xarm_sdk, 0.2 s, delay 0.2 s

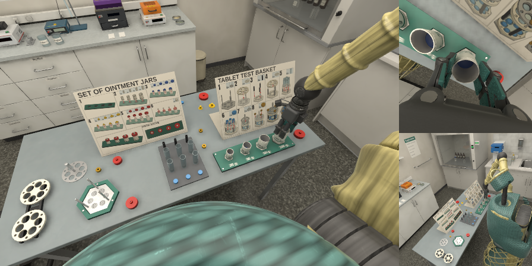R 485 -567 970, 0 0 -100, 29 -96 0, 50. Base. Head -20 51. Camera 121 -27 1602, 59 -21 -78, -34 -94 0
arm.set_servo_cartesian([485.5, -566.9, 969.6, -180.0, 0.1, 16.6])
arm.set_gripper_position(377)
base.move(0.0, 0.0, 0.0)
head.move(-19.6, 51.3)

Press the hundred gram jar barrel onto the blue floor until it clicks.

arm.set_servo_cartesian([484.9, -566.9, 951.0, -180.0, 0.2, 16.6])
arm.set_gripper_position(303)
base.move(0.0, 0.1, 0.0)
